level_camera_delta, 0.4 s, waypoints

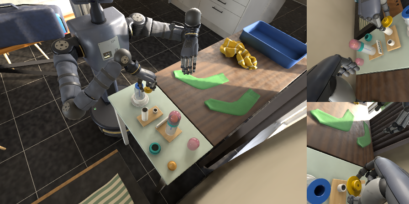R 4 657 521, 6 97 -23, 98 -1 18, 25, tips 15 19 124, 15 74 125, 6 45 62, -10 42 56, -22 41 51. L 203 573 608, 31 94 -14, 40 0 92, 73, tips 15 -3 124, 21 -90 126, 4 -91 125, -12 -91 122, -28 -93 108. Base. Camera 825, 4 83 56, 100 -5 0

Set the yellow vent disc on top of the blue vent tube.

R457483544500485501485t501514498i501487498m500500500r500500500l501499501 L500500500500500500501t500500500i500500500m500500500r500500500l500500500 B500500500
